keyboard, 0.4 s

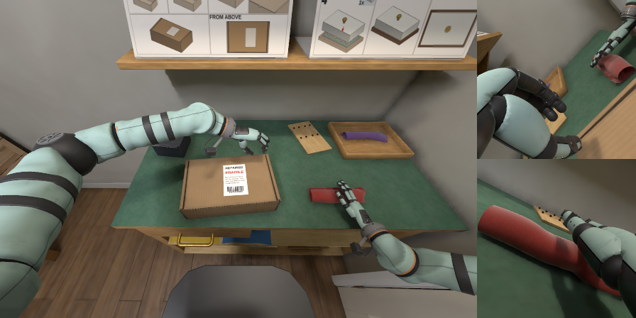R 339 547 216, -32 81 49, 17 -46 87, 25, tips 46 87 63, 22 120 81, 4 129 86. L 61 393 341, 39 92 2, -92 39 -3, 29, tips 12 -19 104, 18 -60 105, 3 -60 105. Base. Head 0 43. Camera 537, 0 79 62, 100 0 0

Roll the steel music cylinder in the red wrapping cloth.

R> d1 f10
